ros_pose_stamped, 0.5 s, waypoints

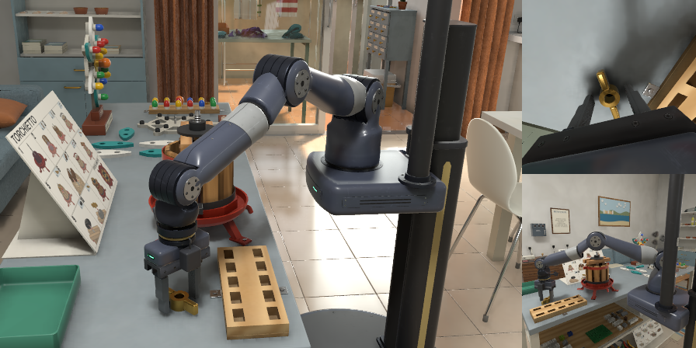R 513 488 18, 0 0 -100, -78 -63 0, 58. Base. Camera 493 1378 587, -13 -93 -35, -99 13 2
pose: {position: {x: 0.5133, y: 0.4878, z: 0.0176}, orientation: {x: 0.903, y: -0.429, z: 0.000, w: 0.001}}
gripper: {position: 0.0582}
base: {forward: 0.0000, left: 0.0000, turn_left: 0.000}

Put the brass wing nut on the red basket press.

pose: {position: {x: 0.5136, y: 0.4874, z: 0.0175}, orientation: {x: 0.903, y: -0.429, z: 0.003, w: -0.002}}
gripper: {position: 0.0182}
base: {forward: 0.0000, left: -0.0001, turn_left: 0.000}
